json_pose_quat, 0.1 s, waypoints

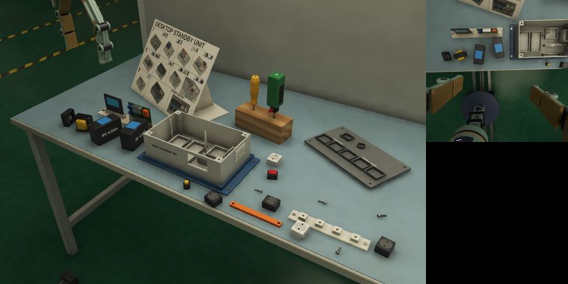R 605 -235 358, -1 0 -100, -17 -99 0, 152. Base. Camera -66 -1096 759, 68 47 -56, 55 -83 -2
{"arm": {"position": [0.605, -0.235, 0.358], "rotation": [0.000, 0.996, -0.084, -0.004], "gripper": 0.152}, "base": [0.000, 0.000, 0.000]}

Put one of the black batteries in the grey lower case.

{"arm": {"position": [0.641, -0.238, 0.343], "rotation": [-0.003, 0.986, -0.167, 0.000], "gripper": 0.112}}
